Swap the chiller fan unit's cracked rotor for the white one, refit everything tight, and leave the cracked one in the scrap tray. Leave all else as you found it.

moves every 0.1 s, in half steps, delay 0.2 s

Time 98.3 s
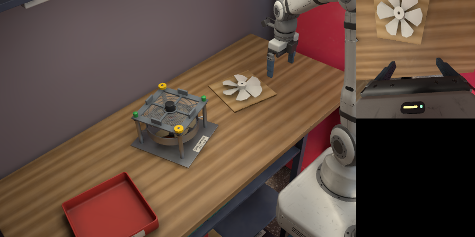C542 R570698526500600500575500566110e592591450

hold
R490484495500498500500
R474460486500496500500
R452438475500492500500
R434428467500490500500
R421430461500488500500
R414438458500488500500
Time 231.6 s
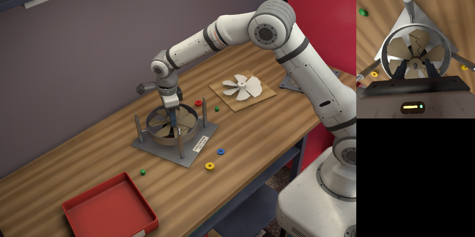C542 R470716486500600500475500597044e542610451

hold
hold
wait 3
R502470499
R502440499
R502410499
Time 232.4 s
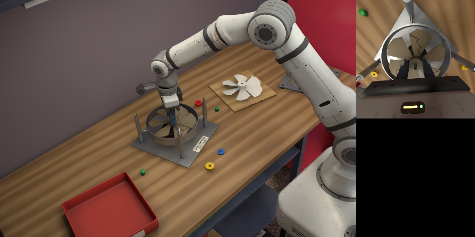C542 R470714486500600500475500597035e543610450

R499400496
R487400477
R476414453
R461448429
R451478414
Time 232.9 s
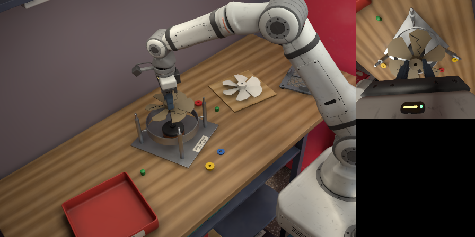C542 R468692483500600500475500597035e548604445

R447496404
R447498403
R447500403
R447500403
R447500403
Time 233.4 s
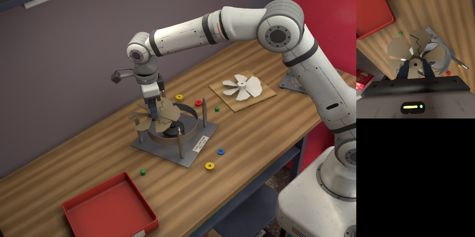C542 R456688460500600500475500597035e542606436

R447500404
R447500404
R447500404
R447500404
R447502404
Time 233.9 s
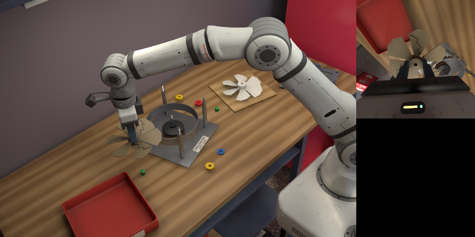C542 R442688434500600500475500597035e532613426

R447512404
R449526408
R455548421
R463568435
R475580456
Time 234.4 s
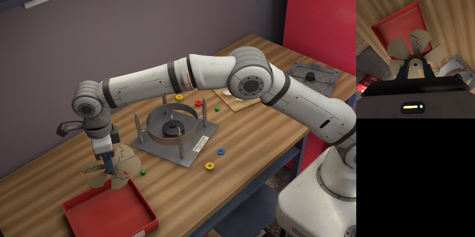C542 R428693408500600500475500597035e520627416

R486580473
R494568489
R499552496
R500532500
R500514500
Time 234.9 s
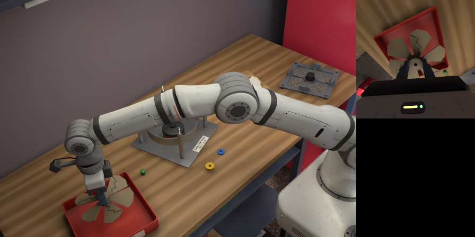C542 R424712401500600500475500597035e514635412

R500502500
hold
hold
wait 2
R500526500
R500552500
